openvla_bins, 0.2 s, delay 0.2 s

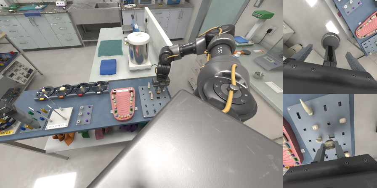R 130 -24 793, 0 62 79, 99 -11 10, 31. L -310 108 239, 0 62 78, 69 -57 45, 110. Base. Head -47 52. Camera 717, 0 -62 -78

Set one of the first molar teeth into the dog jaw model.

91 124 130 128 128 128 0 128 128 128 128 128 128 255 128 128 128 128 128
